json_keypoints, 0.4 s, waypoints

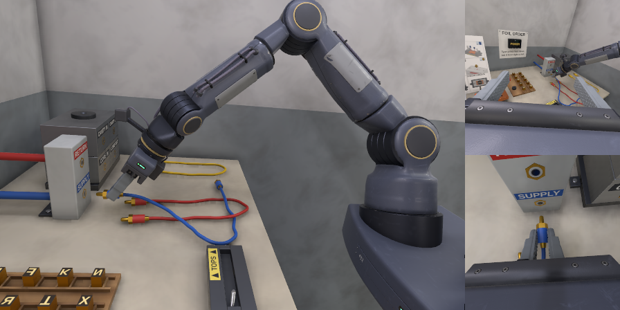R 674 -227 47, 60 -1 -80, -2 -100 1, 16. L 330 202 323, 80 -60 -7, -59 -80 9, 110. Base. Camera 528 353 348, -16 -93 -33, -99 13 10
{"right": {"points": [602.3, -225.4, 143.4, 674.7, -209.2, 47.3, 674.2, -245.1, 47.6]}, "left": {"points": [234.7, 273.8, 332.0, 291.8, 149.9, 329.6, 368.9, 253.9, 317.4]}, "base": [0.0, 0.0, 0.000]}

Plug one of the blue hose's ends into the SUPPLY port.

{"right": {"points": [619.0, -226.8, 141.6, 691.6, -216.8, 46.1, 691.6, -237.1, 46.1]}, "left": {"points": [235.0, 273.6, 331.8, 292.1, 149.7, 329.5, 369.2, 253.6, 317.4]}, "base": [-0.2, -0.2, 0.000]}
